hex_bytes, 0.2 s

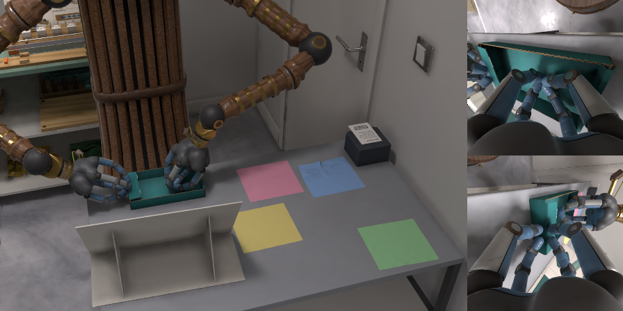R -362 1250 1406, 81 54 21, 55 -60 -59, 22, tips 0 -20 179, 22 1 180, 1 21 180, -18 0 178. L -204 1283 1451, -47 88 -13, 42 35 84, 0, tips 0 4 171, 14 -2 177, 4 -14 177, -8 -7 172. Base. Camera 1296, 0 62 78, 100 1 0

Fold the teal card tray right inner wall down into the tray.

7D07C781D800800800E5A8008008008008008008008008007F17FD80D800800800800800800FFF8008008007F38007F980080C7F9800800800800800800
